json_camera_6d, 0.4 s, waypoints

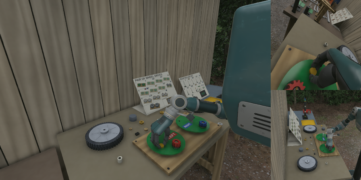R 122 263 634, 5 95 31, -92 17 -35, 17, tips 15 27 124, 24 59 125, 6 58 125, -10 40 61, -21 39 55. Base. Camera 501, -5 -95 -31
{"arm": {"position": [0.122, 0.263, 0.634], "rotation": [0.385, 0.269, -0.883, -0.922, 0.165, -0.351], "gripper": 0.017, "thumb": [0.015, 0.027, 0.124], "index": [0.024, 0.059, 0.125], "middle": [0.006, 0.058, 0.125], "ring": [-0.010, 0.040, 0.061], "little": [-0.021, 0.039, 0.055]}, "base": [0.000, 0.000, 0.000]}

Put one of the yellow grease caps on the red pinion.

{"arm": {"position": [0.122, 0.255, 0.631], "rotation": [0.401, 0.263, -0.878, -0.914, 0.176, -0.365], "gripper": 0.001, "thumb": [0.016, 0.043, 0.120], "index": [0.023, 0.052, 0.123], "middle": [0.006, 0.051, 0.122], "ring": [-0.010, 0.040, 0.058], "little": [-0.021, 0.039, 0.053]}, "base": [0.000, 0.000, 0.000]}
